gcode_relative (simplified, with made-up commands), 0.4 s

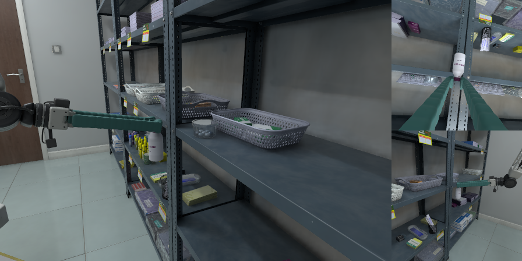R 774 376 437, 58 79 -21, -81 59 0, 28. Camera 1171 -335 644, -30 91 -27, 95 32 1

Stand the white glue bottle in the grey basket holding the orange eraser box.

G91 G1 X-42.7 Y43.0 Z74.0 A0.0 B0.0 C0.0 S0.0
